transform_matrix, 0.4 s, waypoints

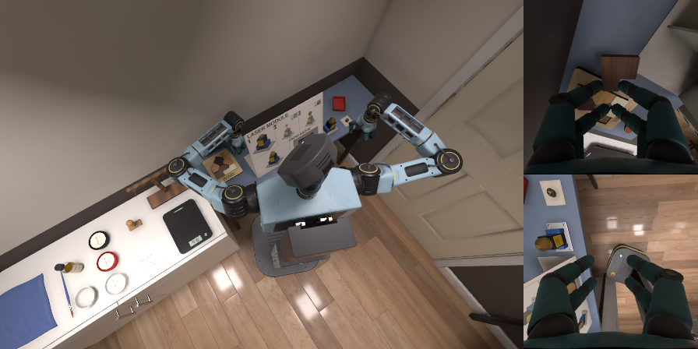R 337 -354 204, 0 0 -100, -94 -35 0, 42, tips 19 -29 131, 19 29 131, -19 29 131, -19 -29 131. L 421 222 77, -11 10 -99, -62 -78 -1, 19, tips 19 17 131, 19 -18 131, -19 -9 128, -19 9 128. Base. Camera -165 182 1206, 36 -6 -93, -17 -99 0
right matrix: 0.351 -0.936 0.001 0.337 -0.936 -0.351 0.000 -0.354 0.000 -0.001 -1.000 0.204; gripper: 0.042; thumb: 0.019 -0.029 0.131; index: 0.019 0.029 0.131; middle: -0.019 0.029 0.131; ring: -0.019 -0.029 0.131
left matrix: 0.775 -0.622 -0.113 0.421 -0.614 -0.783 0.097 0.222 -0.148 -0.006 -0.989 0.077; gripper: 0.019; thumb: 0.019 0.017 0.131; index: 0.019 -0.018 0.131; middle: -0.019 -0.009 0.128; ring: -0.019 0.009 0.128
base: 0.000 0.000 0.000

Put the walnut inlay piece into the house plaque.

right matrix: 0.353 -0.936 0.002 0.337 -0.936 -0.353 0.001 -0.353 -0.001 -0.002 -1.000 0.204; index: 0.019 0.030 0.131
left matrix: 0.955 0.253 -0.156 0.373 0.250 -0.968 -0.036 0.242 -0.160 -0.005 -0.987 0.090; gripper: 0.005; thumb: 0.019 0.012 0.129; index: 0.019 -0.008 0.128; middle: -0.019 -0.010 0.128
base: 0.000 0.000 -0.001
